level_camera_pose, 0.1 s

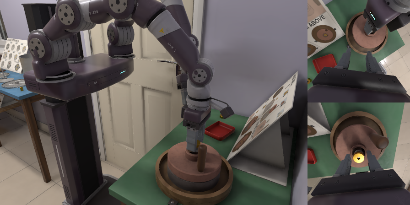R 124 382 553, 0 100 0, -54 0 -84, 48. L 139 324 673, 10 91 -40, -97 1 -23, 46. Base. Camera 515, -1 41 91, 100 1 0
R531595388500600500446500416048 L535581418510591460403501477046 B500500500

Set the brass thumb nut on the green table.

R531595388500600500446500416008
